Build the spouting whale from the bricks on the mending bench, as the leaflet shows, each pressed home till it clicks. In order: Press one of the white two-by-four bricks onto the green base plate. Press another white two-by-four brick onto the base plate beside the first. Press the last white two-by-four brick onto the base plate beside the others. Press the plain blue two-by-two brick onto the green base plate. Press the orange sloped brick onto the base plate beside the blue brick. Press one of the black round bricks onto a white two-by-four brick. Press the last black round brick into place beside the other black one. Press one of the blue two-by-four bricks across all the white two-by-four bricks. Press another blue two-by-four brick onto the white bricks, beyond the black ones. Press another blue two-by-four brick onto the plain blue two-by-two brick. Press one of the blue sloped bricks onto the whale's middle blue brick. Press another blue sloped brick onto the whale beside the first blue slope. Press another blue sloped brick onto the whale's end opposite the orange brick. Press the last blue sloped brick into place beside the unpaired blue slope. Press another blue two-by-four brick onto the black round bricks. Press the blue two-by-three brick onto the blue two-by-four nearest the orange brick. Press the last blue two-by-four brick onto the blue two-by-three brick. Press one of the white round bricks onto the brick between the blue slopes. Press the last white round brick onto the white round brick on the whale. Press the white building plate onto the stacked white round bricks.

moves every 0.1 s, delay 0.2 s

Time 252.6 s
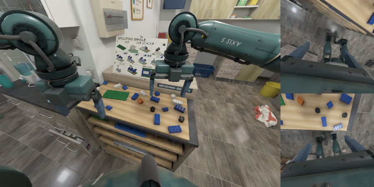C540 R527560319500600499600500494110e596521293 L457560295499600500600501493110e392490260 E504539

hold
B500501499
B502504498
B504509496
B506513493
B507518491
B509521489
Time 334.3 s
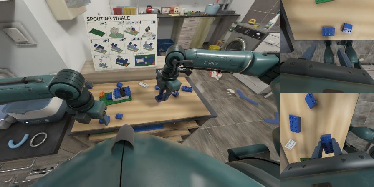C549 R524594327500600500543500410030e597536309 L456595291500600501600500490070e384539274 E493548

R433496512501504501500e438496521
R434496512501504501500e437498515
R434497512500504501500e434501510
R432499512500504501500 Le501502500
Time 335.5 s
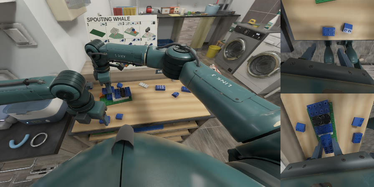C549 R458594338500600499528499404030e530538314 L456596291500600500600500490070e384541273 E493548

R500508501
R501506500
R501504500
hold
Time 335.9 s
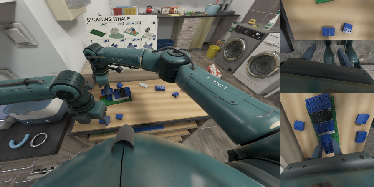C549 R456598338500600500528500404030e527540312 L456596291500600500600500490070e384541273 E493548

hold
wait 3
R500506500
R500511500
R501512500
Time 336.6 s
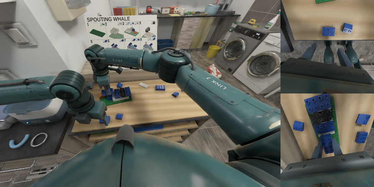C549 R456599338500600500528500404030e527540312 L456596291500600500600500490070e384541273 E493548

R502510501
R502509501
R501509500
R502512500
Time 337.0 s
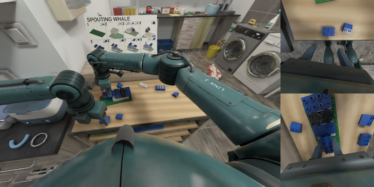C549 R457604338500600500528500404030e527543312 L456596291500600500600500490070e384541273 E493548

R503515500500500499500
R503515500499500498500
hold
R501507500500500499500
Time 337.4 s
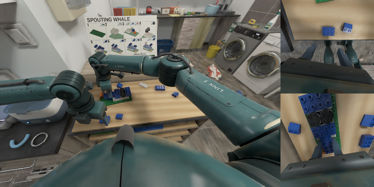C549 R457605339499600500528500404030e527544313 L456596291500600501600500490070e383541274 E493548

R500502500500500500500
R500500500
hold
hold
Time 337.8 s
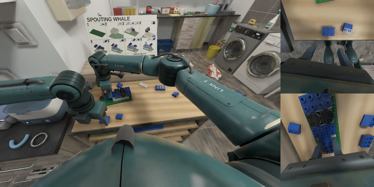C549 R457605338499600500528500404030e527543312 L456596291500600500600500490070e384541273 E493548

R500500500500500500510 L500500500500500500471
R500499500500500500508
L499500501
R500497500 L498500503
R500490500 L497500505501499500500
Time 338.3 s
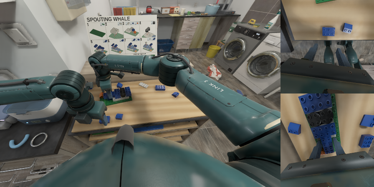C549 R457605338499600500528500404038e527543312 L456596291500600500600500490051e384541273 E493548

R502483500 L496500507502499500500
R513481501500498500500 L494500511502499500500
R527483501500496500500 L492499514503498499500
R542488503500494500500 L491499518504497499500
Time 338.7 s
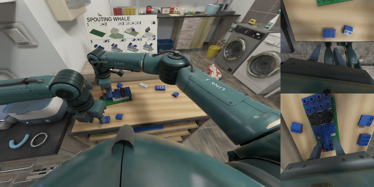C549 R458600338499600500528500404038e530540314 L455596294500600502600500491041e383541272 E493548

R552492503500494500500 L488499522504497500500
R556495503499494500500 L485499527505497500500
R557497503499493500500 L482499532506496500500
R556499503500493499500 L479500537507495500500
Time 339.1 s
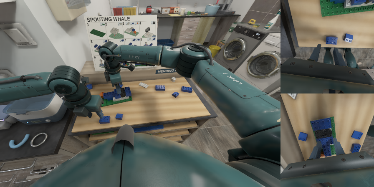C549 R476595340499600500535501406038e552538319 L450595302501600507600500495041e380540269 E493548

R556500503500494499500 L476500542508494500500
R556501503499494499500 L475500544509494500500
R557502503499493500500 L474500545509494500500e499499498
R557503503500493500500 L475500545509494501500e500497501
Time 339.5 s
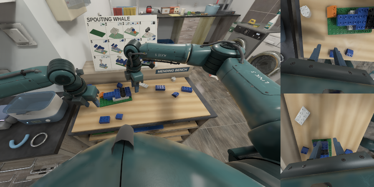C549 R497595341499600500543501410038e569537318 L442595316500599516600500501041e379541267 E493548

R556504503500494499500 L475501545509494501500
R557504503500494499500 L474502545509494501500
R556504503500493499500e542498477 L474502544509494501500
R556507503500493499500e539498476 L475505544509494502500
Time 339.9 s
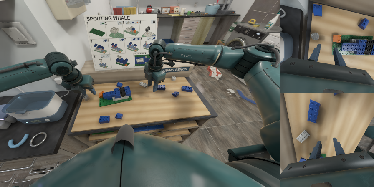C549 R520595342499600500552500414038e590537312 L431594335497596528599500510041e379540267 E493548

R555509503500494500500 L475507544509494502500
R549511503499494500500 L477509539509494502500
R541512502499494499500 L482510532509495502500
R530513502500495499500 L487513522508496501500
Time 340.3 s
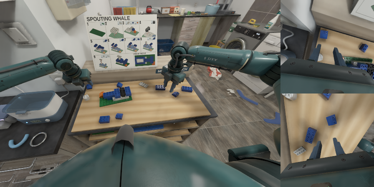C549 R546599344499600500560501420038e609538299 L419597355492591541598500520041e382543271 E493548

R519513501500496500500 L493513513505497501500
R509510501 L497511506503498501500
R502506501 L499506502
R499503500 L500504500
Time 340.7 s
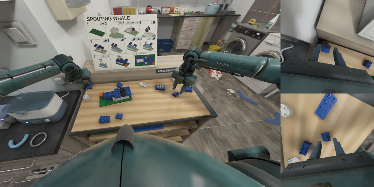C549 R558604344499600499566500425038e614540295 L414602364488587548597500525041e384546273 E493548

hold
hold
hold
L500503500500500500497
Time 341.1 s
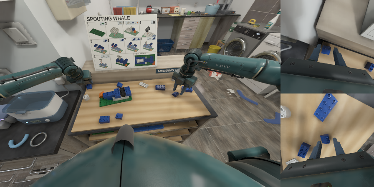C549 R558605345499600499566500425038e614540295 L414603364487586549597500526041e384546273 E493548

L500507500
L500512500
L500513500
L500511499
L500508500
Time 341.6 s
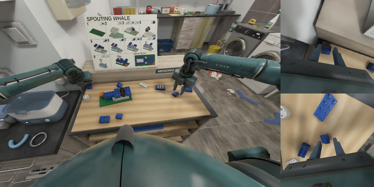C549 R558605345499600499566500425038e614540295 L414606364487586549597500526038e384547273 E493548

L500504500
hold
hold
hold
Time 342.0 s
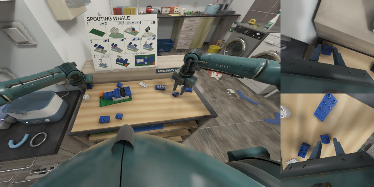C549 R558605345499600499566500425038e614540295 L414609364487586549597500526038e384549273 E493548

hold
L500500500500500500462
hold
hold
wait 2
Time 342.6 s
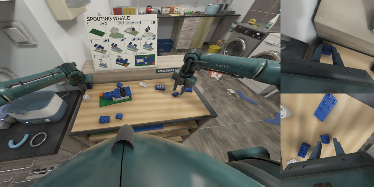C549 R558605345499600499566500425038e614540295 L414609364487586549597500526030e384549273 E493548

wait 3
L500497500
L500491500
L502484500500503500500e498489500
L507479499500508500500e496489497
L517476496500515500500e495491495
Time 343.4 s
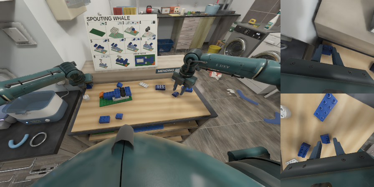C549 R558605345499600499566500425038e614540295 L414607364487586549597500525030e384547273 E493548

L529476491500522500500e495490495
L539477489500528500500
L544480487499534500500
L545484486499536500500
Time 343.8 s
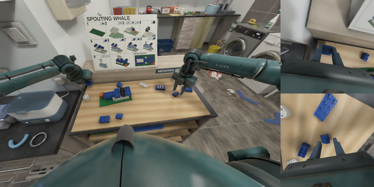C549 R558605345499600499566500425038e614540295 L423597361500586551600500500030e382543271 E493548

L547487485500538499500
L548491484500538499500
L548494483500537500500
L544496484500535500500e511501513
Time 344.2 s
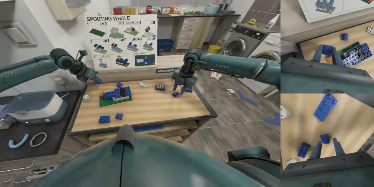C549 R558605345499600499566500425038e614541295 L442591355525586544587500450030e383542273 E493548

L539499485500533500500e513500515
L532502487500529500500
L525505490500525500500
L518507492500520500500
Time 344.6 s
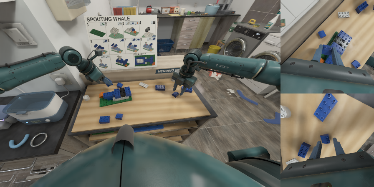C549 R558605345499600499566500425038e614541295 L460589349543586526552500415030e388543279 E493548

L511508495500514500500
L504509497500508500500
L501509499
L500508500
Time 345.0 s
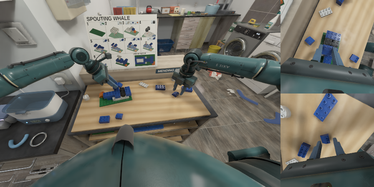C549 R558605345499600499566500425038e614540295 L467592346548586515530500405030e391545281 E493548

L500507500
hold
hold
hold
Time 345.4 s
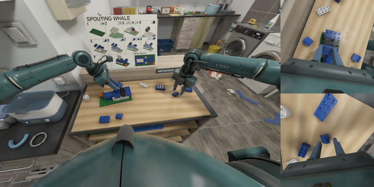C549 R558605345499600500566500425038e614540295 L467595346548586514527500404030e392547282 E493548

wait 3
R500501500500500500475 L500502501
R500502500 L500504501
R500503500 L500506500
R500503500 L499508499
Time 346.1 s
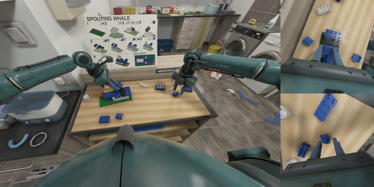C549 R558605345499600500566500425028e614541295 L467596346548586514527500404030e392548282 E493548

R500503500 L498513498499500501500
R500503500 L497517496498500503500
R500504500 L497517496
R500505501 L497515497
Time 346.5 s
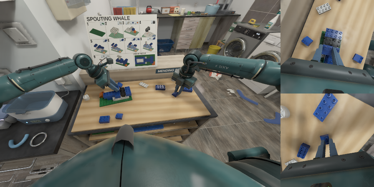C549 R558606345499600500566500425013e614541296 L467598346548586514527500404030e392549282 E493548

R500504501 L499509499499500501500
R499503501 L500502500500500500500
R499502501 L500501501
R500502501
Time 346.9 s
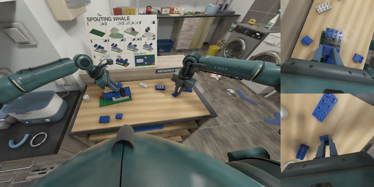C549 R558608345499600500566500425013e613542296 L467598346549586514527500404030e391549281 E493548

hold
R500501500
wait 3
R500500500500500500487 L501500500500500500510
L501500500500500500508
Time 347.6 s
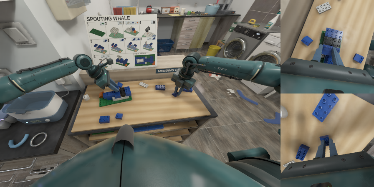C549 R558608345499600500566500425013e613542296 L467598346549586514527500404030e392549281 E493548

L501499500
L500496500
L500489500
R500499500 L498482500500499500500e498489500
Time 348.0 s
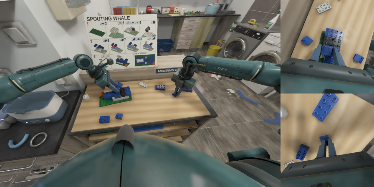C549 R558608345500600500566500425008e613542295 L467598346549586514527500404038e392549281 E493548

R500494500 L493482499499495502500e495484498
R499487500500499500500 L486486497498491504500e492487494
R491479499500495500500 L478491493498487506500e489489490
R481474498500490500500 L471494491497485507500
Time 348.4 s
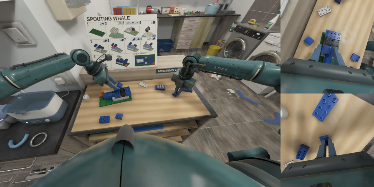C549 R558606345499600500566500425008e614541295 L465591346546587516532500405038e390543280 E493548

R467474497500486499500 L468499489496484507500
R457476497500484500500 L468501489496484507500
R450480497500483500500 L468502489496484507500
R449483496500483500500e467490524 L468503489495484507500e494497492
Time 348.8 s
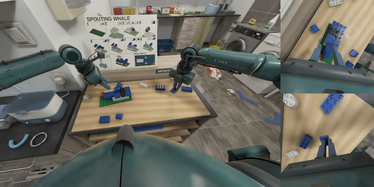C549 R548597344500600500577500436008e607538301 L453590342534592520552500414038e384540274 E493548

R448486496500484500500 L468503489495484506500e490493487
R447488497500484500500 L468503489495484505500
R447490496500484500500 L468504488494484505500
R447491496500483501500 L468505488494484505500
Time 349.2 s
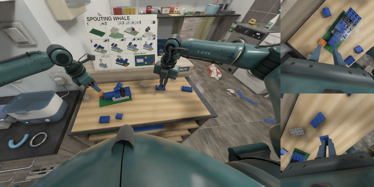C549 R526590342500600500590500457008e592534311 L440591337520596520571500429038e379538268 E493548

R446492496500483501500 L468505488494484505500
R447493496500483500500 L470505487493484505500
R446494495500483500500 L471504488493484504500
R447496496500484501500 L473504489493484503500
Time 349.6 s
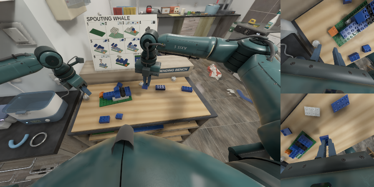C549 R504586340500600499598500480008e572533317 L426593332509598515585500448038e376537263 E493548

R449498496500484501500 L478504490492483503500
R454501496501483500500 L483504492492484503500
R461503497501483500500 L489502495494487502500
R469505498500484501500 L493501497496491502500
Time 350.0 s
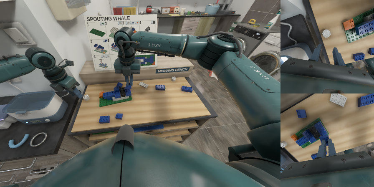C549 R482584338500600499600500504008e552532319 L416594327502600505595499470038e375538261 E493548

R479507499500487501500 L497501498498496501500
R487508499500490500500 L500500499
R495509500e493502499 Le500496500
R499509500 L500500500500500500500
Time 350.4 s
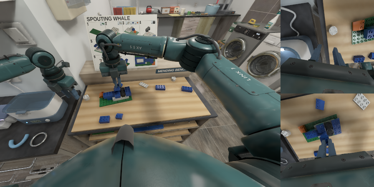C549 R471586337500600499597500523008e544533317 L414595326500600501598500480038e376538261 E493548

R500507500
R500504500
R500502500
hold
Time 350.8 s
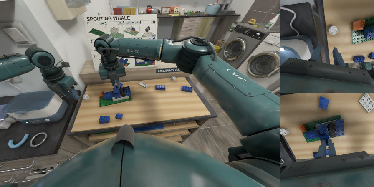C549 R470590337500600500596500528008e542534317 L413595326500600501598500480038e375536261 E493548

hold
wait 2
R500506500
R501511500
R501513501
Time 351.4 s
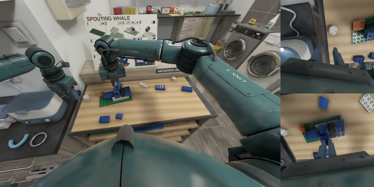C549 R470590337500600500596500527008e542535317 L414595326500600501598500480038e375536261 E493548

R500510502
R499509502
R499508501
R501511500
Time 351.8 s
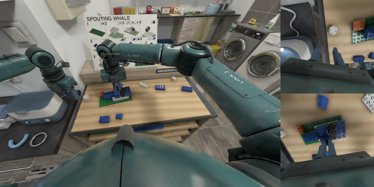C549 R470595338500600499596500527008e542537317 L414595326500600501598500480038e375536261 E493548

R502513499499499499500
R503513499
hold
R501506500499500499500
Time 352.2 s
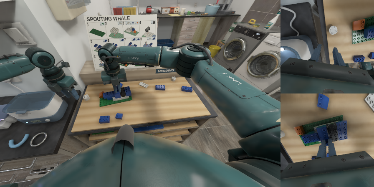C549 R470597338500600500596500528008e542538318 L413595326500600501598500480038e375536261 E493548

R500502500500500500500
R500500500
hold
hold
